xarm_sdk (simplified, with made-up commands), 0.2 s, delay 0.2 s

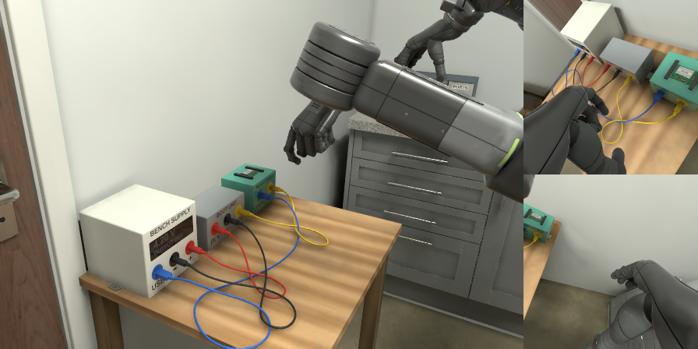R 433 -57 303, 0 0 -100, 100 0 0, 96, tips 15 -12 123, 21 106 124, 4 106 125, -13 107 122, -28 104 102. L 511 199 166, 8 -23 -97, -11 -97 22, 35, tips 15 -13 113, 15 -83 115, 6 -43 73, -10 -41 63, -22 -40 57. Base. Camera -91 867 501, 69 -61 -39, -66 -75 1
right.set_servo_cartesian([432.6, -56.9, 303.3, -179.8, 0.1, 90.0])
right.set_gripper_position(850)
right.move_thumb(15.0, -12.0, 123.1)
right.move_index(21.1, 105.6, 124.2)
right.move_middle(4.0, 106.3, 125.3)
right.move_ring(-12.5, 106.7, 121.6)
right.move_little(-28.1, 104.4, 102.2)
left.set_servo_cartesian([510.5, 198.5, 165.6, 167.4, -5.7, -5.0])
left.set_gripper_position(313)
left.move_thumb(14.8, -12.6, 113.3)
left.move_index(15.0, -82.6, 115.4)
left.move_middle(6.1, -43.2, 73.5)
left.move_ring(-9.6, -40.7, 63.4)
left.move_little(-21.8, -39.6, 56.8)
base.move(0.0, 0.0, 0.0)

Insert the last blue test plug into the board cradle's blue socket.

right.set_servo_cartesian([433.0, -56.9, 303.3, -179.8, 0.1, 90.0])
right.move_thumb(14.9, -12.0, 123.1)
left.set_servo_cartesian([483.0, 188.4, 201.8, 162.5, -5.4, -13.2])
left.set_gripper_position(607)
left.move_thumb(15.7, 10.9, 123.9)
left.move_index(14.5, -105.5, 123.8)
left.move_middle(6.1, -43.5, 74.5)
left.move_ring(-9.6, -40.6, 66.6)
left.move_little(-21.8, -39.6, 59.2)
base.move(0.0, 0.1, 0.0)
